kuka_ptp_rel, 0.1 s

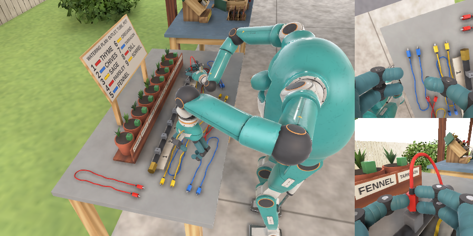R joints 74 51 -104 92 1 -109 -135, 559 -406 73, 64 -77 0, -77 -64 0, 7, tips 0 -14 129, 12 9 132, -12 10 130. L joints 74 105 -55 114 -74 90 11, 368 418 232, 3 1 -100, 94 -34 2, 26, tips 0 22 129, 12 -21 130, -12 -21 130. Torso joints 475. Base. Camera 190 1028 933, 25 -72 -65, -96 -25 -8

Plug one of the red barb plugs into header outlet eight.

R: PTP_REL {A1 -0.42, A2 -0.48, A3 -0.04, A4 -0.87, A5 -0.14, A6 0.32, A7 0.29}
R: GRIP(0.0)
L: PTP_REL {A1 0.05, A2 -0.06, A3 0.03, A4 -0.03, A5 -0.02, A6 0.06, A7 0.04}
